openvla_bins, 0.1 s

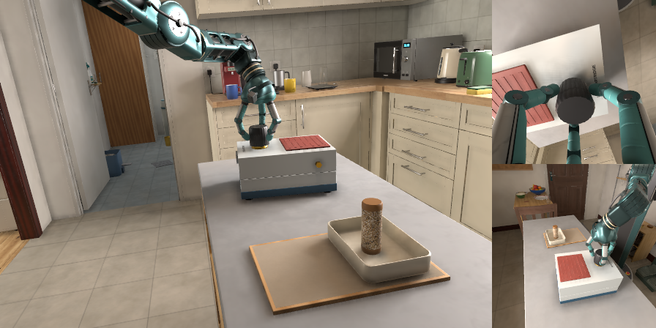R 38 -86 995, 3 94 35, -74 -21 64, 53, tips 0 -35 152, 31 18 152, -30 17 152. Base. Camera 1178, -8 -95 -29

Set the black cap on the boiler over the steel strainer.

128 128 128 128 128 128 96 128 127 128 129 128 128 127 129 128 128 128 128
